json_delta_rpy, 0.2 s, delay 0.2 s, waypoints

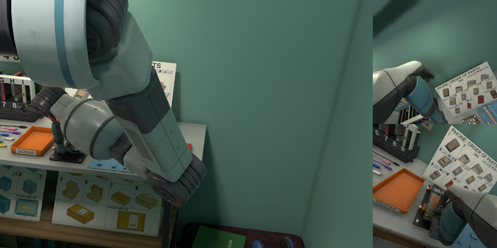R 550 0 32, 0 0 -100, 98 -19 0, 7, tips 24 39 133, 26 77 135, 9 55 82. L 726 -4 509, 0 0 -100, -100 0 0, 119, tips 22 14 152, 30 -130 154, 6 -130 154. Camera -634 -375 707, 91 -1 -42, 2 -100 7

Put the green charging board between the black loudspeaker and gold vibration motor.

{"right": {"position": {"x": -0.2, "y": -0.1, "z": 5.4}, "rotation": {"roll": 0.0, "pitch": 0.0, "yaw": 0.1}, "thumb": {"thumb_x": 0.1, "thumb_y": 0.0, "thumb_z": -0.1}, "index": {"index_x": 0.0, "index_y": 0.6, "index_z": 0.1}, "middle": {"middle_x": 0.0, "middle_y": 0.0, "middle_z": 3.0}}, "left": {"position": {"x": -0.2, "y": -0.3, "z": 0.7}, "rotation": {"roll": 0.2, "pitch": -0.1, "yaw": 0.1}}}
